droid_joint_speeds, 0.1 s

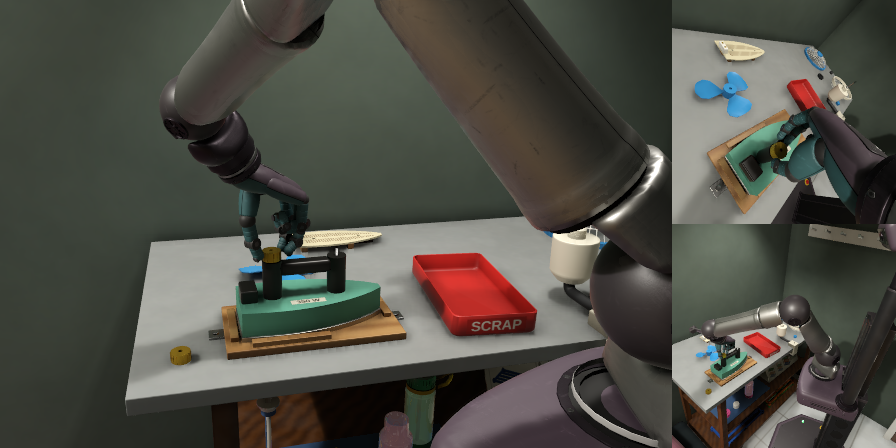R joints -52 43 -43 86 -10 66 103, 552 93 131, 0 0 -100, 13 -99 0, 30, tips 15 24 125, 23 70 126, 6 69 126, -10 40 66, -21 39 59. Torso joints 625. Base. Camera -133 435 426, 79 -52 -32, -54 -84 1

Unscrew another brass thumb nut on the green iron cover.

[0.54, 0.51, -0.08, -0.92, 0.89, 1.36, 1.29, 0.68, 0.000, 0.000, 0.000, 0.000, 0.000, 0.000, 0.000, 0.000, 0.000, 0.000, 0.000, 0.000, 0.000, 0.000, 0.000, 0.000, 0.000, 0.000, 0.00]
